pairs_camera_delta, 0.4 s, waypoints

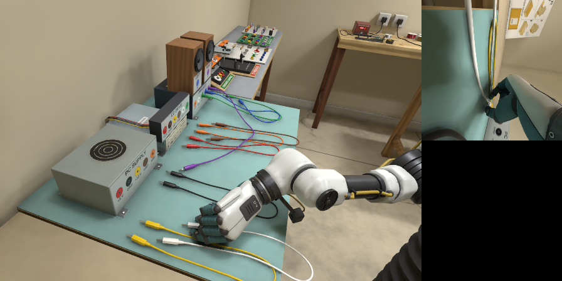R -25 176 529, -83 28 49, -32 48 -82, 7, tips 13 32 124, 16 63 126, 7 45 64, -10 42 57, -22 41 52. Base. Camera 464, 6 -81 -59

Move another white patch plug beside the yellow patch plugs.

position x=+0 y=-3 z=-2 grip=+2 thumb thumb_x=+1 thumb_y=-2 thumb_z=+0 index index_x=+0 index_y=+0 index_z=+0 middle middle_x=+0 middle_y=+0 middle_z=+0 ring ring_x=+0 ring_y=+0 ring_z=+0 little little_x=+1 little_y=-1 little_z=+0 | base forward=+0 left=+0 turn_left=+0.0
